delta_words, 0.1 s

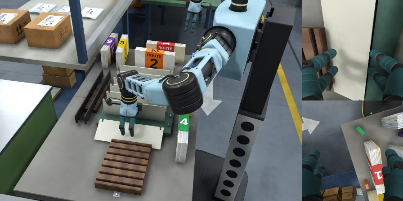R 247 629 1465, 0 100 0, -42 0 -91, 112, tips 19 -66 131, 19 66 131, -19 66 131, -19 -66 131. L -67 786 814, 0 100 -3, 17 3 98, 57, tips 19 37 131, 19 -36 132, -19 -36 131, -19 37 131. Base. Camera 811, 2 62 78, 100 -2 0

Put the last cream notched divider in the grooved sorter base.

R right 0i500500500m500500500 L left 2 up 15 near 4 tipnear 7 tipleft 1 close 2t500498500i500500500m500500500r500499500 B500500500
